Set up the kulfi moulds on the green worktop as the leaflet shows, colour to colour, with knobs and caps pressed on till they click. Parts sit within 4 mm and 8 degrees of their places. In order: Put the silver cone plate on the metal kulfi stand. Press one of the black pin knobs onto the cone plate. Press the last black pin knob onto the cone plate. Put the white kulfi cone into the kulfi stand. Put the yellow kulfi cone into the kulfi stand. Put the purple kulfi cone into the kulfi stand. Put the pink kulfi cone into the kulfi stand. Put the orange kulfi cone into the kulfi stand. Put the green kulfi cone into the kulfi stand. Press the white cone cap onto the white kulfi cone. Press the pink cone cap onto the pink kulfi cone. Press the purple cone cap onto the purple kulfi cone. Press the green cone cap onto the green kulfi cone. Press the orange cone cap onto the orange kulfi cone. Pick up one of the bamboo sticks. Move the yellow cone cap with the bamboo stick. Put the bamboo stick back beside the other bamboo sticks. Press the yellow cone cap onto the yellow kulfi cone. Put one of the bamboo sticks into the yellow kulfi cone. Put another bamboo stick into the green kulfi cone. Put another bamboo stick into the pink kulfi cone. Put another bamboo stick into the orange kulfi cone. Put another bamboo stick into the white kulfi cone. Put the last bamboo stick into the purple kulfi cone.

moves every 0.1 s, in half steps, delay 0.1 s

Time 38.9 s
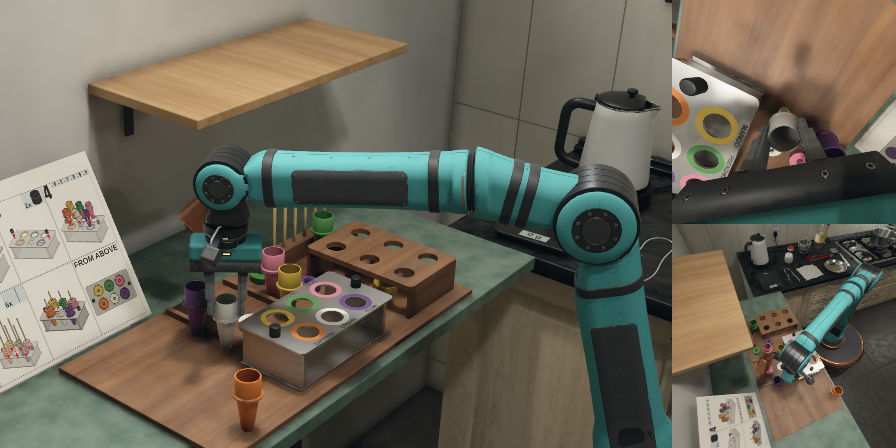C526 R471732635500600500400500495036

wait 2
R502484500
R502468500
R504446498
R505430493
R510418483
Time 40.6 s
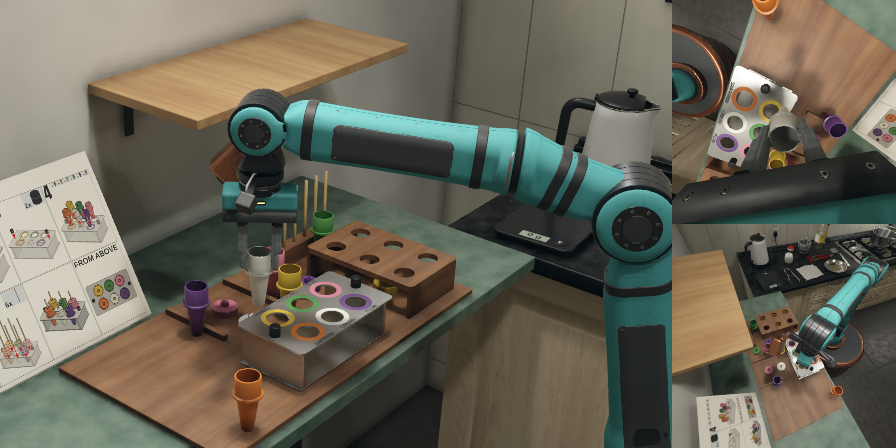C526 R486706627500600500400500495036

R583486506
R573490507
R563498508
R568514512
R581528516
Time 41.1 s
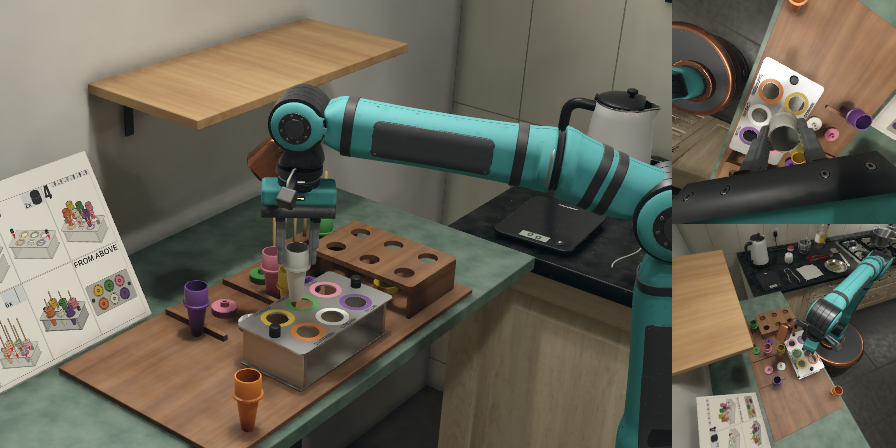C526 R501705629500600500400500495036

R585536518
R576534515
R550524510
hold
hold
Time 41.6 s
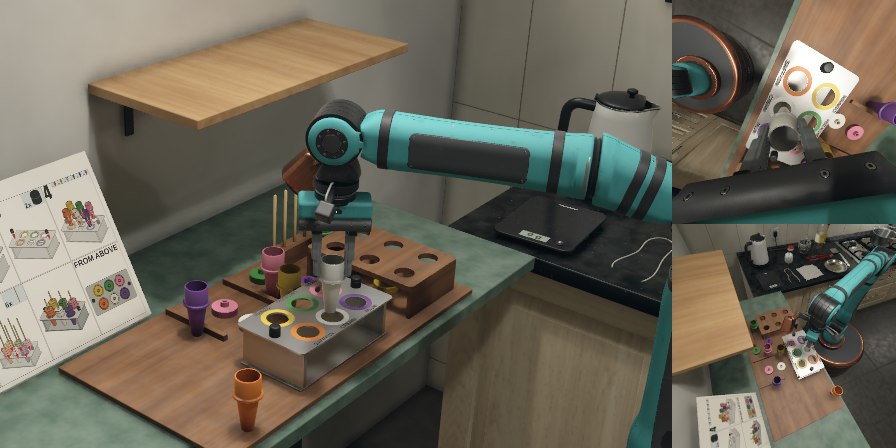C526 R514712632500600500400500495036

hold
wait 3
R504514500500500502500
R504532500
R504554500
R504566500
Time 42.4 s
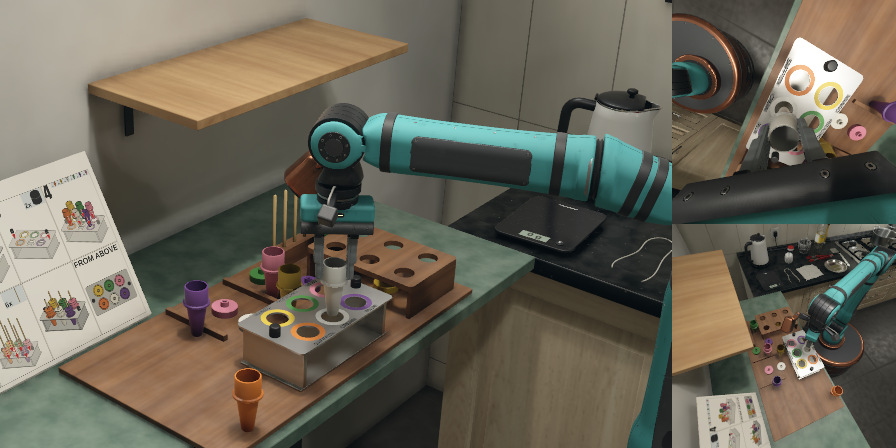C526 R514715632500600500400500495036

R502568500
R504562500
R504548500
R504534500
R502518500
